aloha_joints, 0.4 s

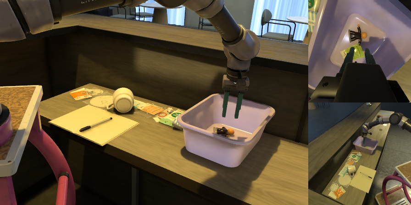R joints -16 71 15 56 -29 59 -55, 932 210 107, 4 8 -100, 92 -39 0, 30. Camera 461 -627 539, 21 89 -40, 98 -21 4
[-0.274, 1.245, 0.254, 0.973, -0.503, 1.029, -0.957, 0.38]

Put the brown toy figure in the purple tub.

[-0.250, 1.055, 0.263, 1.153, -0.492, 1.048, -0.951, 0.38]
